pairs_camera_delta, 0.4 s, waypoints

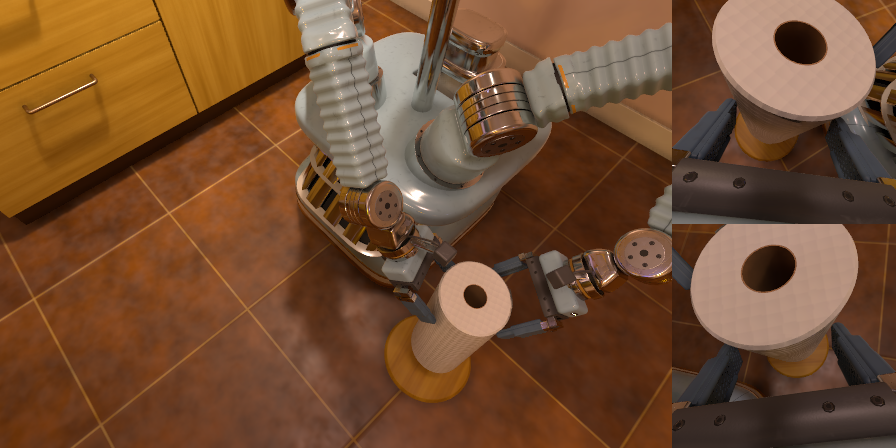R 176 116 692, 56 65 50, -48 76 -45, 94. L 278 135 682, -68 40 61, -7 -87 49, 94. Camera 1018, 0 -52 -85

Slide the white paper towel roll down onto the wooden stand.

R: position x=+4 y=+44 z=+72 rotation rx=+0.0 ry=+0.0 rz=-0.5 | L: position x=-2 y=+42 z=+72 rotation rx=-0.3 ry=+1.5 rz=-0.5
